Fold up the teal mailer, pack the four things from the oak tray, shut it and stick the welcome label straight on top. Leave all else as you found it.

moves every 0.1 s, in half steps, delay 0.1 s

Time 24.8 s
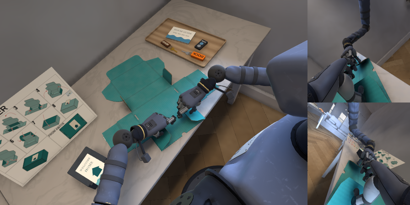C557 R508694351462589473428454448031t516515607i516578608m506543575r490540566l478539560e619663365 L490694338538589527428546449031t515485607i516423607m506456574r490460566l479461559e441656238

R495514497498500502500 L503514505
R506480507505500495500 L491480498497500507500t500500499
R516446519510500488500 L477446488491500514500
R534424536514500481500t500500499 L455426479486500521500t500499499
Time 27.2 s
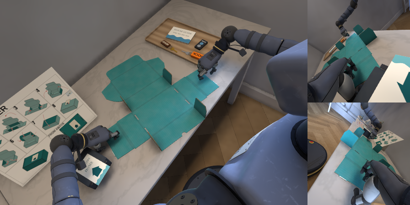C557 R540701408488599492419486443030t516516607i516578608m506543575r490540566l478539560e621646378 L425701327511599508419514442029t516484607i516423607m506456574r490460566l479461559e431642243

R496520493 L504518501
R492512491 L509512506
R487504488 L515504511
R483504487 L517502513
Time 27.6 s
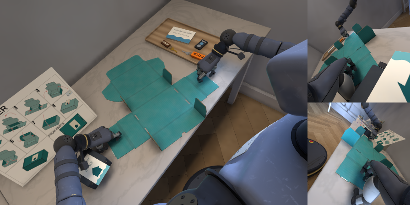C557 R538704406488599492419486443030t516516607i516578608m506543575r490540566l478539560e621648378 L427704328511599508419514443029t516484607i516423607m506456574r490460566l479461559e432643244

R483502489 L515502511
R488500492t500501500 L510498508
R492498493t500502499 L507496505
R492492493 L505490505
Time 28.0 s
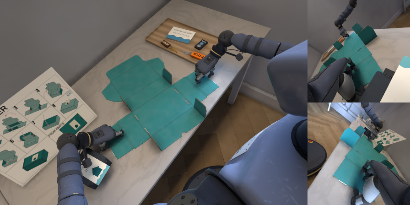C557 R536703405489599493419487443032t516514608i516578608m506543575r490540566l478539560e620648378 L429703329511599508419513443031t516486608i516423607m506456574r490460566l479461559e432644244

R492484493t499504498 L505484505
R492476493 L508476507t499497498
R490472490 L512472508
R481474488497500505500t498505498 L519474512503500495500t498496497
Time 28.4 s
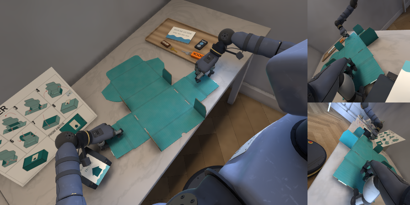C557 R536700405489599492419487443032t516514608i516578608m506543575r490540566l478539560e620647378 L429700329511599508419513443032t517487608i516423607m506456574r490460566l479461559e432643244

R474476481495500507500t499505497 L526476517505500493500t498495497
R464474475494500509500t498506497 L535476523506502491500e499498504
R454472467492498510500t498508496 L545474531508502488500t498492496
R447476462489496515500t498511495e484508501 L554478536509502484500t498490495
